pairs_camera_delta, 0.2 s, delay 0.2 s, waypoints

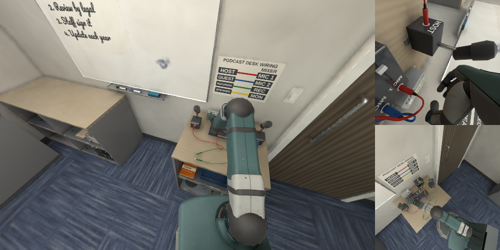R 228 -72 1022, 60 -18 78, -74 -49 46, 12, tips 17 27 106, 18 66 108, 6 43 74. Base. Camera 844, 0 -68 -74

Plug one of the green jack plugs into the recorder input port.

position x=-1 y=+5 z=-2 rotation rx=-0.5 ry=-0.8 rz=+1.4 grip=+1 thumb thumb_x=+0 thumb_y=+0 thumb_z=+0 index index_x=+0 index_y=+1 index_z=+0 middle middle_x=+0 middle_y=+0 middle_z=-1 | base forward=+0 left=+0 turn_left=+0.0
